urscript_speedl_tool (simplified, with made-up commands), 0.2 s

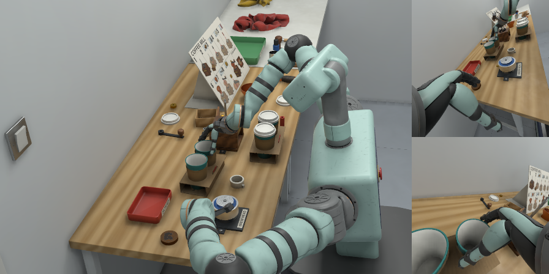R -68 1073 1628, -47 87 -19, -36 0 93, 81, tips 13 -11 103, 18 89 104, 3 89 105. L -66 1020 1128, 29 94 18, 53 0 -85, 81, tips 12 11 103, 18 -89 104, 3 -90 105. Base. Camera 1182, -3 54 84, 100 6 0

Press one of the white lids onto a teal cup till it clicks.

right: speedl(in_tool([0.003, 0.001, -0.006, 0.00, 0.00, 0.00]), a=5)
right: rq_move(0)
right: set_thumb([0.000, 0.000, 0.000])
right: set_index([0.000, 0.000, 0.000])
right: set_middle([0.000, 0.000, 0.000])
left: speedl(in_tool([0.000, 0.000, 0.000, 0.00, 0.00, 0.00]), a=5)
left: rq_move(0)
left: set_thumb([0.000, 0.000, 0.000])
left: set_index([0.000, 0.000, 0.000])
left: set_middle([0.000, 0.000, 0.000])
set_base([0.000, 0.000, 0.00])
